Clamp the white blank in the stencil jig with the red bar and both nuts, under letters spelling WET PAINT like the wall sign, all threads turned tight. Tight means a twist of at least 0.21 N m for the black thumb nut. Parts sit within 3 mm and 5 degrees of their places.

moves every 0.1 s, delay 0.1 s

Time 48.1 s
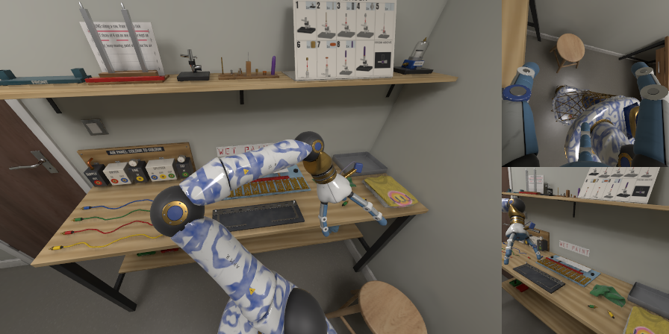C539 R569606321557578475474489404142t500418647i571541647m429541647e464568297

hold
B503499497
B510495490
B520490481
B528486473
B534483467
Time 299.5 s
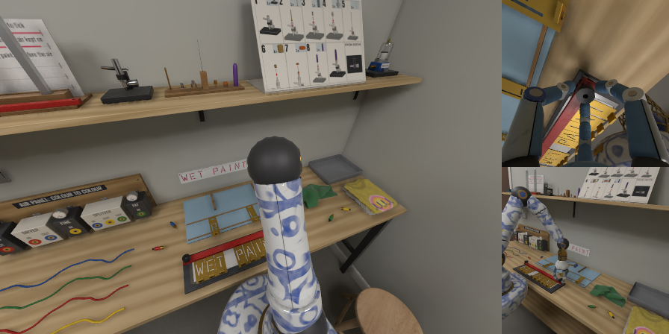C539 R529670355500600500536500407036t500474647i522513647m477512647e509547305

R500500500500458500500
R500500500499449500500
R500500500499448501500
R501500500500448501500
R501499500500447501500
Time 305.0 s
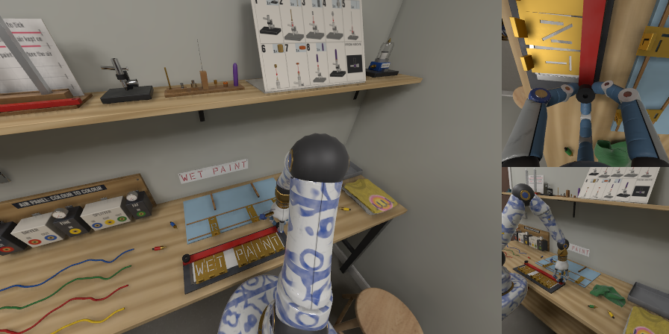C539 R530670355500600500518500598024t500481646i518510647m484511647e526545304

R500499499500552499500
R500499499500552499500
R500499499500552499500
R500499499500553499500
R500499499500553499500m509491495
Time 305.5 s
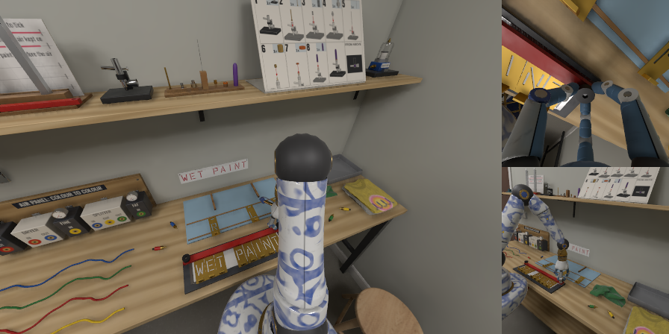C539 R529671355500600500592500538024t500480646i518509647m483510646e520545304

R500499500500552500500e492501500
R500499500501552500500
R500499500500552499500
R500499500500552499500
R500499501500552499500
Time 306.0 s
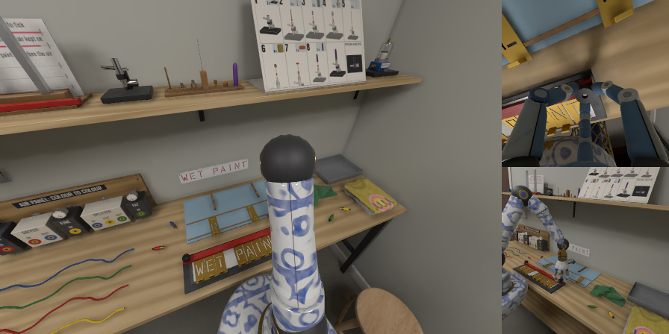C539 R530671355500600500582500443024t500480646i517510646m482509646e514546305

R500498501500548499500t500507497i491495496m508493496
R500498501500530499500t500502499i497498499m503498499
R500499501501511500500t500499500i501500500m500500499
Rt500498500i501500500m499500500
R500499500500499500500t500498500i502500499m499500499
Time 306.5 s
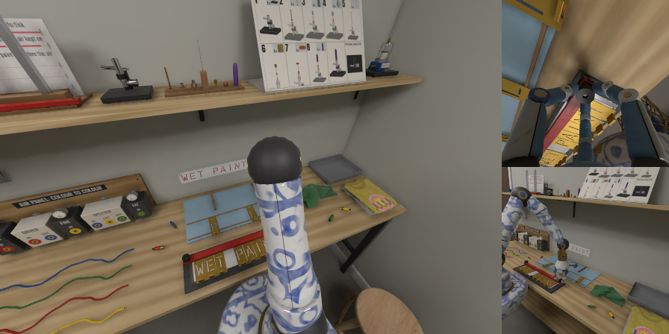C539 R530670355500600500537500407026t500479646i518511647m481511647e509547305

Rt500497500i502501500m498500500
Rt500496500i505502499m496501499
Ri504502500m497502500
hold
Rt500499500
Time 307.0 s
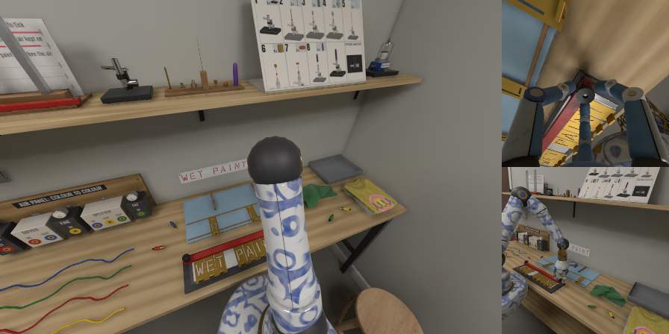C539 R529670355500600500538500408035t500475646i522513646m477512646e509547305

R500500500500496500500
R500500500500478500500
R500500500500458500500
R500500500499449501500
R501500500499448501500
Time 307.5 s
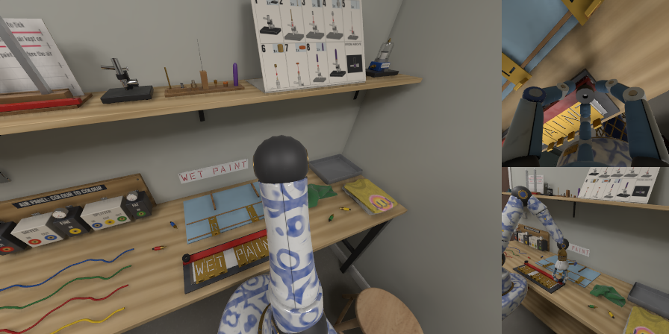C539 R529670355501600500566500425037t500474646i523513646m477513647e511546305

R501500500500448501500
R500499500500448501500
R500499500500448500500
R500500500500447500500
R500500499500447501500
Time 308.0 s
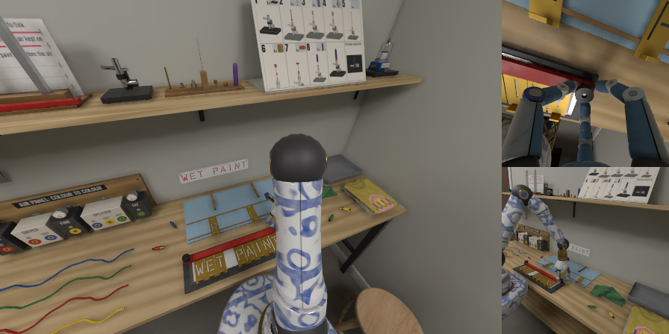C539 R530670355501600500597499525037t500474646i523513646m477513647e518545304

R500500499499448501500
R500500500499448501500
R500500500500448501500
R500500500500448501500
R500500500500448500500
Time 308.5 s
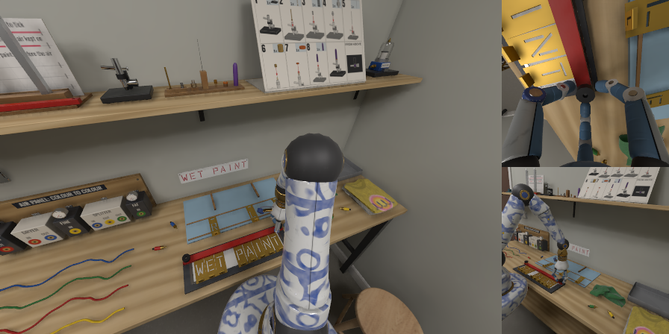C539 R530670355500600500540500592037t500474646i523513646m477513647e524545304

R500500500500448500500
R500500500499447501500
R500500500499447501500e515501500
R500500500500448501500
R500499499500448501500
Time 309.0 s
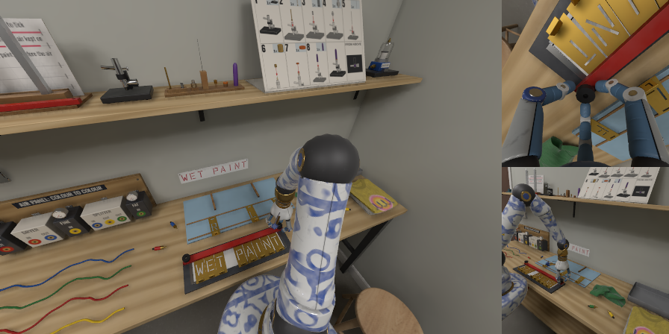C539 R530670355500600500436500577037t500474646i523513646m477513647e531545303

R500500500500448500500
R500500500500448500500
R500500500499448501500
R500500499499448501500
R500500500500448501500
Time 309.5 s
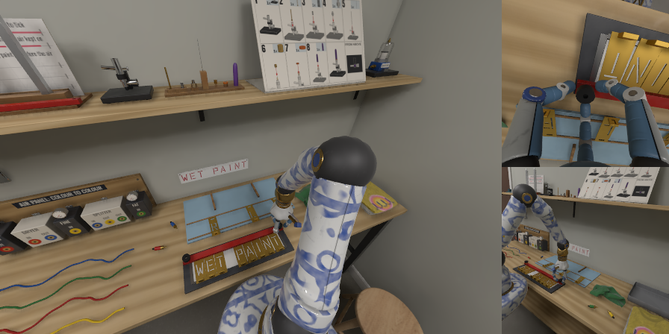C539 R530670355500600500401500487037t500474646i523513646m477513647e537546303

R500500500500448500500
R500500500500447500500
R500500500500447501500
R500500500500448501500t500502500i498499500m502499500
R500500500500448501500t500505500i496498500m504497500
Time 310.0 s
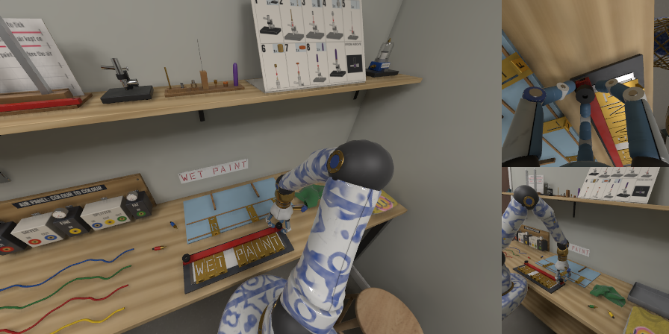C539 R530670355500600500458500409037t500474646i523513646m477513647e545547303

R500500499500451501500i496498500
R500500499500470500500t500505500i496498500m504497500
R500500500500490500500t500499500i496498500m505498500
Ri496498500m501500500
Rt500499500i498499500
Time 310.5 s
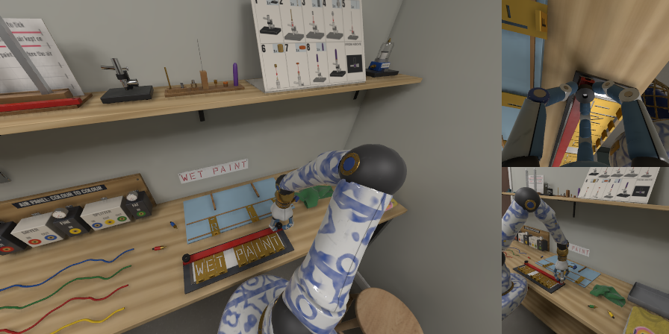C539 R530670355500600500514500401027t500478647i518510647m481510647e551549302

R500500500t500506499i496498498m506497498
Rt500509497i492495495m510495495
Rt500507498i494497497m508496497
Rt500503498i497498498m504498497
Rt500498499i502501499m499501499
Rt500495500i505503500m495503500
Rt500495501i506503501m495503501
Rt500496501m496503501
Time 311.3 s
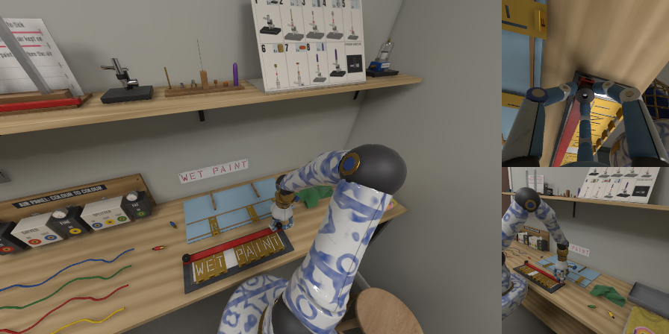C539 R530670355500600500513500401029t500477646i519511646m481511646e551549302

Rt500502500i498499500m502499500
Rt500506500i495498500m505498500
hold
Rt500505500i496498500m505497500
Rt500500499i496497500m505497500
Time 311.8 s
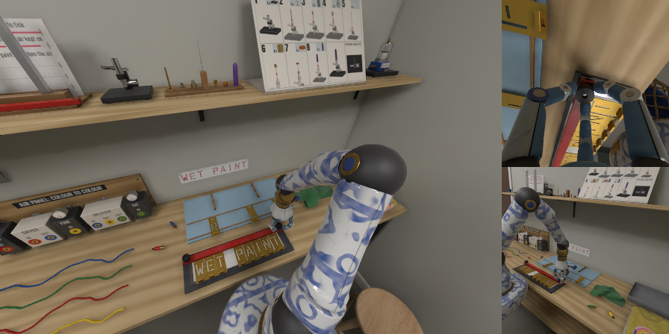C539 R530670355500600500513500401028t500478647i519511647m481511647e550549302

Ri498499500m500500499
Rt500510496i489494495m511493494
Rt500520491i479488487m522488486
Rt500520491i479488486m523487486
Rt500517492i480488488m521488488
hold
Rm520489488
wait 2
R501498499
hold
Rt500518492i479487487m522489488
Rt500520490i477486484m524487485
Rt500523489i474485482m527486483
R500499500499512500500t500524487i473484480m528485481
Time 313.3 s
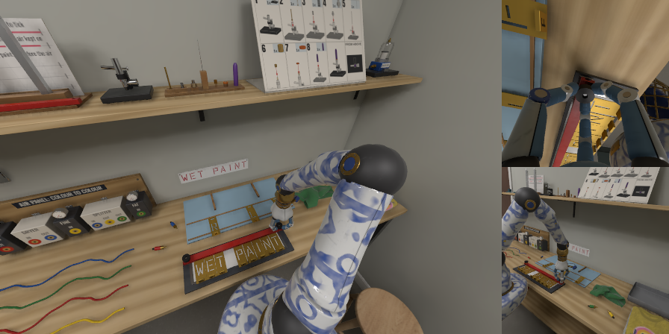C539 R530670355500600500513500401023t500480646i516509646m483509646e551549302

R500499499499532500500
R500499499500546500500t500523488
R500498499500550499500
R500498499500551499500
R500499499500551499500
